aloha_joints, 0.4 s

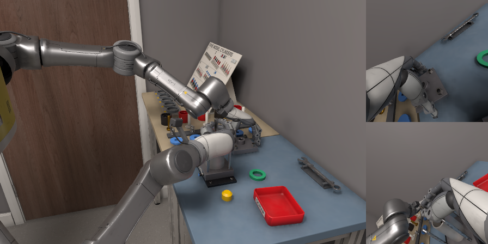R joints 27 36 -36 109 9 -21 124, 697 -81 168, 29 96 -7, 96 -29 0, 7, tips 16 37 134, 26 60 135, 7 61 135, -11 44 67. L joints 82 25 -93 64 55 -52 75, 839 37 21, 1 0 -100, -100 0 -1, 104, tips 9 10 133, 25 -112 135, 7 -113 135, -12 -113 132. Torso joints 651. Base. Camera 444 -741 500, 21 89 -42, 97 -24 -2
[1.423, 0.436, -1.618, 1.125, 0.953, -0.904, 1.308, 1.00, 0.009, 0.010, 0.133, 0.025, -0.112, 0.135, 0.007, -0.113, 0.135, -0.012, -0.113, 0.132, 0.466, 0.634, -0.626, 1.895, 0.157, -0.375, 2.157, 0.07, 0.016, 0.037, 0.134, 0.026, 0.060, 0.135, 0.007, 0.061, 0.135, -0.011, 0.044, 0.067, 0.651, 0.000, 0.000, 0.000]

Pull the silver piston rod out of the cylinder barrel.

[1.437, 0.631, -1.562, 1.393, 0.981, -0.886, 1.333, 1.00, 0.009, 0.010, 0.133, 0.025, -0.112, 0.135, 0.007, -0.112, 0.135, -0.012, -0.113, 0.132, 0.532, 0.687, -0.628, 1.960, 0.188, -0.457, 2.213, 0.00, 0.017, 0.053, 0.129, 0.024, 0.052, 0.133, 0.006, 0.053, 0.132, -0.011, 0.045, 0.062, 0.652, 0.000, 0.000, 0.000]
